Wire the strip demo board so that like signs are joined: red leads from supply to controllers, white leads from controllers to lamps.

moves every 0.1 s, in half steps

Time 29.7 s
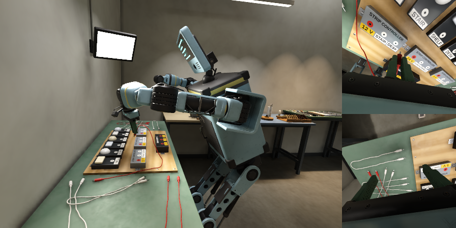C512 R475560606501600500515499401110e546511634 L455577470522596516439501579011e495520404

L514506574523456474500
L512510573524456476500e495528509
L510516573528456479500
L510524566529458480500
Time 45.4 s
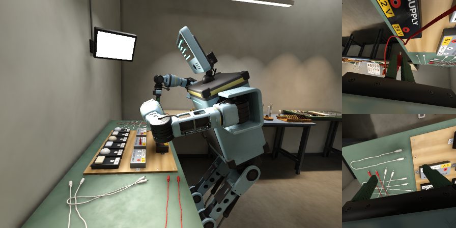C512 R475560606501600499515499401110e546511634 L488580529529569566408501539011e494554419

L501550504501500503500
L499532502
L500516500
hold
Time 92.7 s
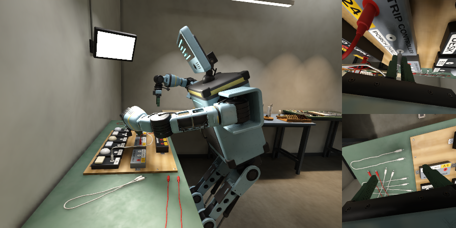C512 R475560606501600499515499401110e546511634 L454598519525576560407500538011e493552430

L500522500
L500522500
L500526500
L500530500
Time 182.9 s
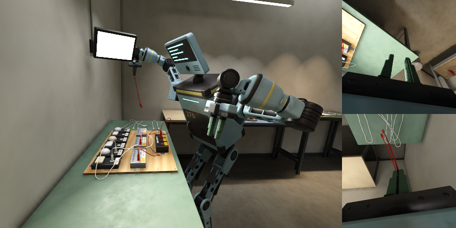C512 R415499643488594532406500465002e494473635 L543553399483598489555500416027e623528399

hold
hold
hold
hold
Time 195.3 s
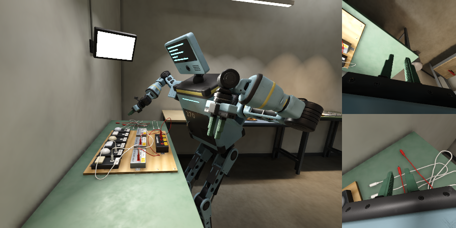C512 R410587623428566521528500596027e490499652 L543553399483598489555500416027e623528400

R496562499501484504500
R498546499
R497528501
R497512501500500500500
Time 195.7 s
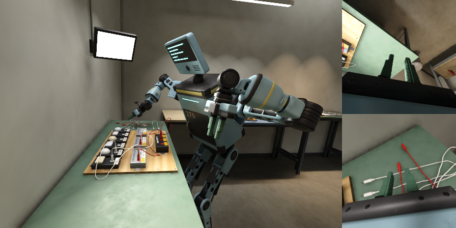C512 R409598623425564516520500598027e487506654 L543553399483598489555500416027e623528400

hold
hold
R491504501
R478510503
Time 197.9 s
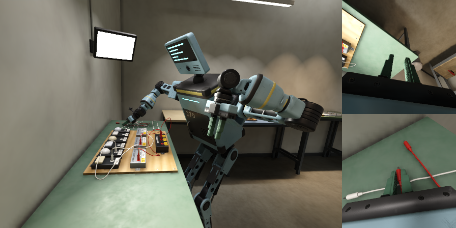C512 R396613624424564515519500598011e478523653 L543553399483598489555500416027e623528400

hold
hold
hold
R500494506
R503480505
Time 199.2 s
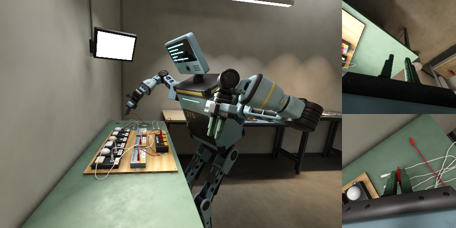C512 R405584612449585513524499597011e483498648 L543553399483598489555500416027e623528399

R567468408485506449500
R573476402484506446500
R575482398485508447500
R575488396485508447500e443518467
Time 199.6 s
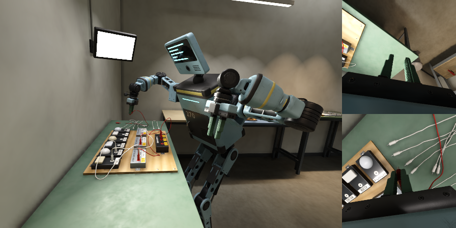C512 R422578589489599503528500596011e476502645 L543553399483598489555500416027e623528399

R576494394484508446500e442496450
R576498392482508446500e445484441
R576502392482508446500e447486437
R573508395479508447500e448498439
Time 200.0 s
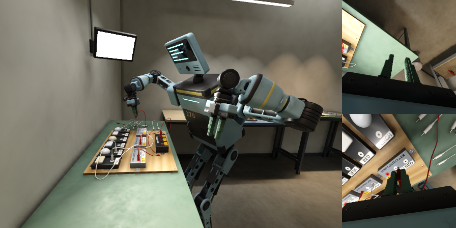C512 R438577566527596491533499594011e464499633 L543553399483598489555500416027e623528399

R570516400479508447500
R562532411480508450500
R551546426483508455500
R535556450487508469500
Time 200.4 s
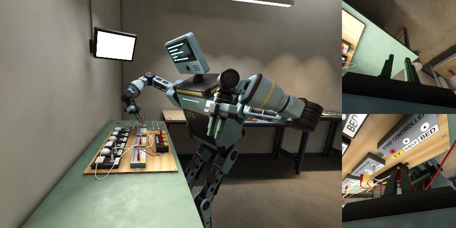C512 R451584548557579478537500593011e453504621 L543553399483598489555500416027e623528400

R519562474495504484500
R507550490
R501534496500502500500
R499518502
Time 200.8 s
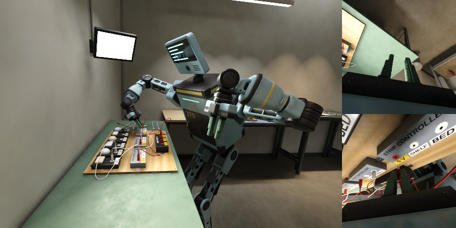C512 R452593546560576476538500592011e449509616 L543553399483598489555500416027e623528400

hold
hold
R500500500
hold
hold
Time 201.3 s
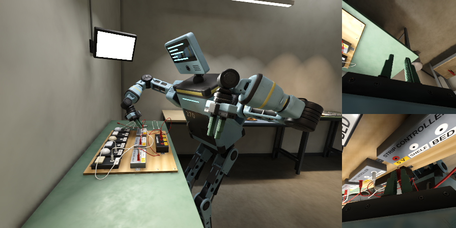C512 R452593546560576475538500592011e449510617 L543553399483598489555500416027e623528400

R496504501
R493508502
R491510501
R493512502
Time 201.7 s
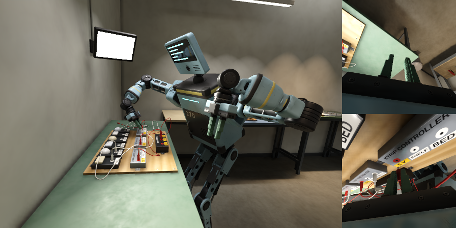C512 R451595546560576476538499592011e448510616 L543553399483598489555500416027e623528400

R495514503
R497516501
R500516500
R500514500
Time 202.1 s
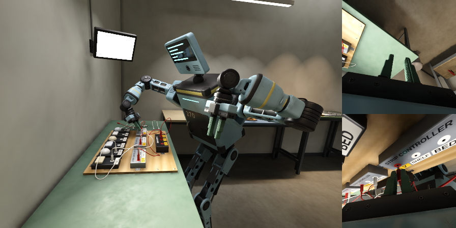C512 R450598546560576476538499592011e448512615 L543553399483598489555500416027e623528400

R500512500
R500512500
hold
R500506500
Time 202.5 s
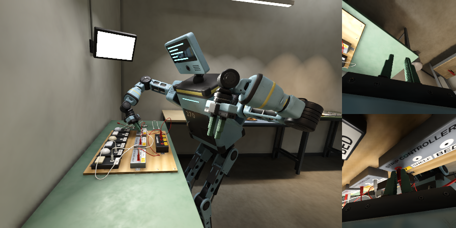C512 R450600546560576475538500592011e447513615 L543553399483598489555500416027e623528400

hold
hold
R500510500e498498493
R500518500
R500522500
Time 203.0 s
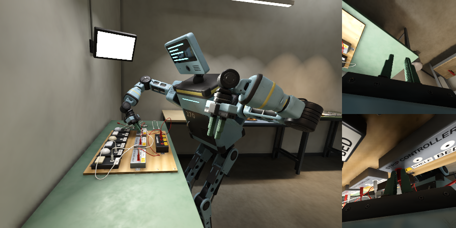C512 R450601546560576475538500592011e447513614 L543553399483598489555500416027e623528400

R500522500
R500524500e497518503
Re497514501
hold
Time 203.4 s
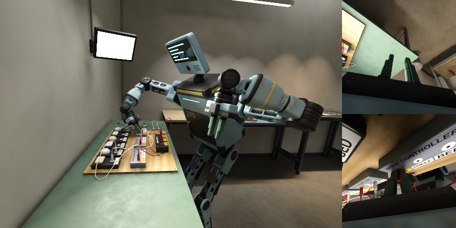C512 R450601546561575475538500593011e447515614 L543553399483598489555500416027e623528400

hold
R499516502
R499510502
R500504500
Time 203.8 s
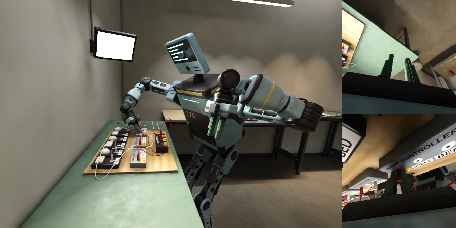C512 R450601546561575475538500593011e447515614 L543553399483598489555500416027e623528400

R500498500
R498496499
hold
hold
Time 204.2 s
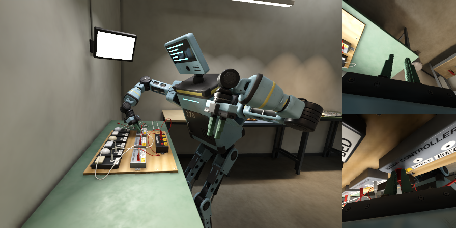C512 R451601546560576476538499592011e447514615 L543553399483598489555500416027e623528399

hold
R500500500
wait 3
R500500500500500500516
hold
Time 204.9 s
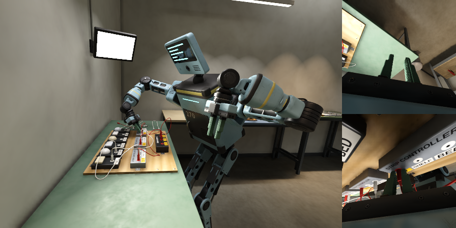C512 R450601546560576476538500592021e447514615 L543553399483598489555500416027e623528399

hold
hold
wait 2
R492488504
R483472507
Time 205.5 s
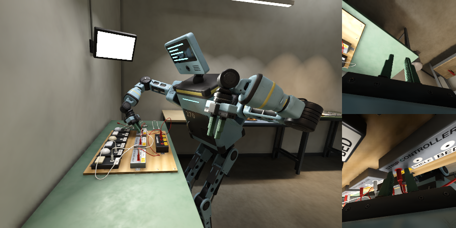C512 R450601546560576476538499592027e447514615 L543553399483598489555500416027e623528399

R471450512
R464430516
R464404516
R468392515
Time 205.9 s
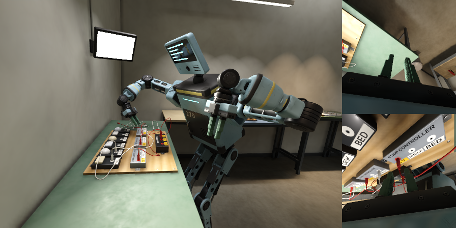C512 R443585549560576475538500592027e450509619 L543553399483598489555500416027e623528400

R478400510e518466510
R486420506e513472504
R491446503e508480501
R496468501
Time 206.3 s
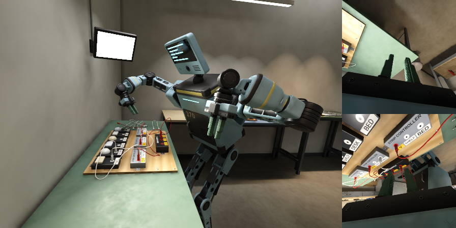C512 R439567551560576475538500592027e454503621 L543553399483598489555500416027e623528399

R500486500
R500496500
hold
hold
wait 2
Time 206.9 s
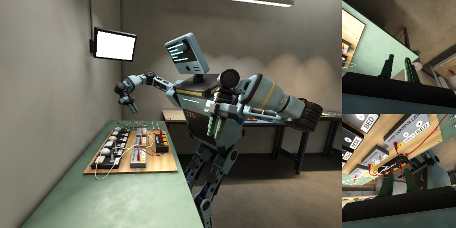C512 R439566551560576476538500592027e454503621 L543553399483598489555500416027e623528399

R499500502
R495502509501500503500
R493506517502498507500
R488508525505498510500
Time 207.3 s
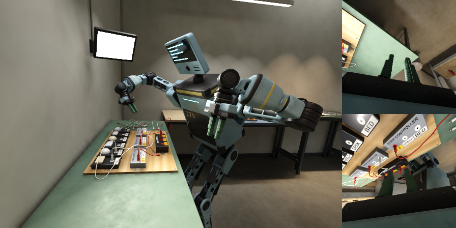C512 R438566553558578476538500593027e454503622 L543553399483598489555500416027e623528399

R483510532506496514500e508508520
R478512541507496517500e511510525
R474514548510496520500e514514530
R470514555512496523500e516512530
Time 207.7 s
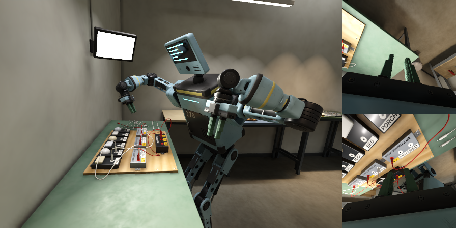C512 R434569561549585483535499594027e457505627 L543553399483598489555500416027e623528399

R464514560514496528500e519514533
R458512564516496530500e519518533
R457512568516496530500e520522536
R452510573517498533500e522524536
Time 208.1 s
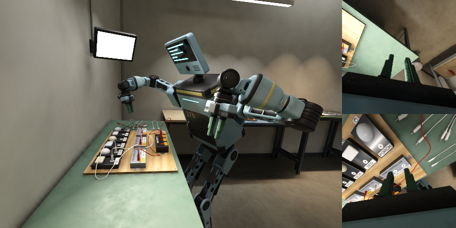C512 R424572577527596495533496594027e461509635 L543553399483598489555500416027e623528399

R447510573518498535500e522530536
R447506575520500536500e523532535
R445500573519502538500e521536532
R445496573521504538500
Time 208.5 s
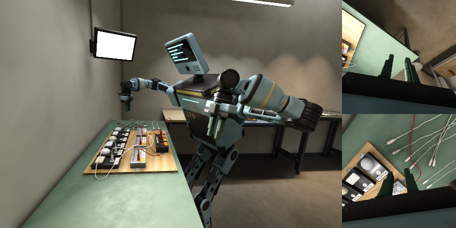C512 R412573593500600509535492593027e466516642 L543553399483598489555500416027e623528399

R446490571519506538500
R448486570519508538500
R452484566519510540500
R455480563519510538500
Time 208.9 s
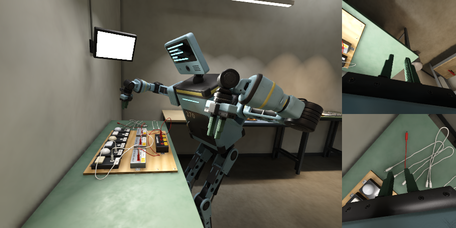C512 R402570607474594523543490590027e470525648 L543553399483598489555500416027e623528399

R458476558518512535500
R464474554516512535500
R470474549512512533500
R475472545511512531500
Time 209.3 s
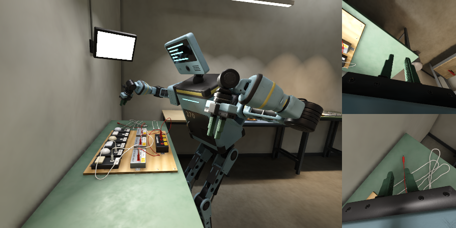C512 R394564618454582535553493585027e473535650 L543553399483598489555500416027e623528399

R481474540512514527500
R485476535511514525500e508532502
R489478528508512521500e504532499
R493480523507510519500e504528499
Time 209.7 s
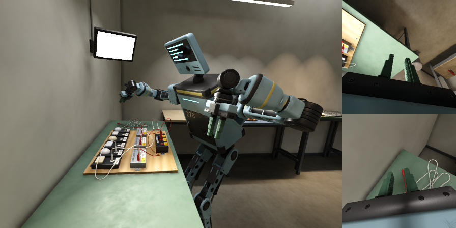C512 R391559625445570545561498579027e475542651 L543553399483598489555500416027e623528399

R494484519506508514500e503522499
R495486515505506510500
R497490510504504508500
R500496506
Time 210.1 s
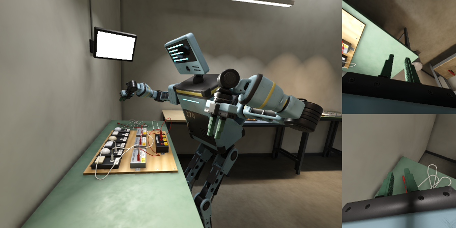C512 R390557628442565549565500576027e475545651 L543553399483598489555500416027e623528399

hold
hold
R501502498
R504508495
R509518492499500502500
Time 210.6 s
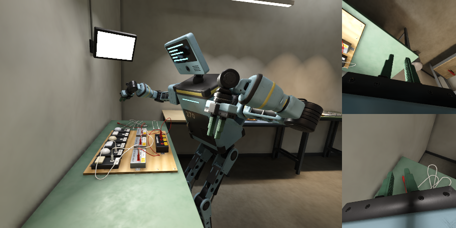C512 R390557628442564550565500576027e476546651 L543553399483598489555500416027e623528399

R511540491
R511562491
R504590495
R497608501
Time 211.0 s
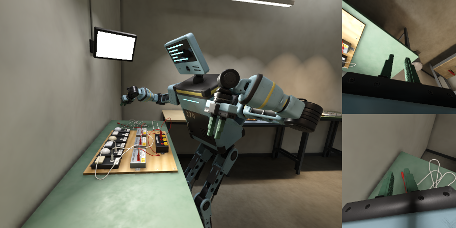C512 R392570626441564549565501576027e479553651 L543553399483598489555500416027e623528399

R492610506
R489600507e512532495
R491582508500500500500e508526494
R492564506e506518496
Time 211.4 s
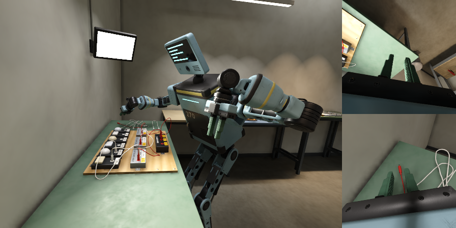C512 R391591627441564550565500576027e482560650 L543553399483598489555500416027e623528399

R494542504e504514495
R497524501
R499510502
R500504500
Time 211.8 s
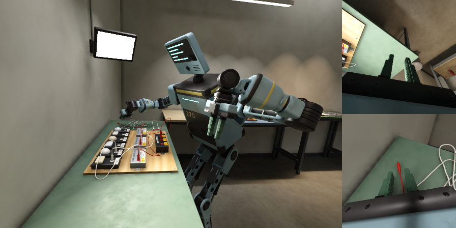C512 R390598628441564549565500576027e482562650 L543553399483598489555500416027e623528400

hold
hold
R492504506
R481510513
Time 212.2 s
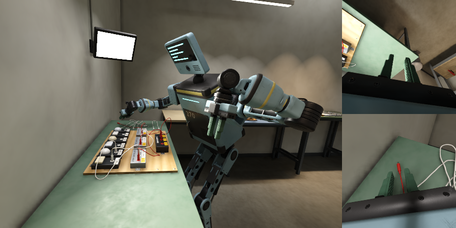C512 R389599629441564549565501576027e482562650 L543553399483598489555500416027e623528400

R469520524
R462532528
R462542526
R470546522
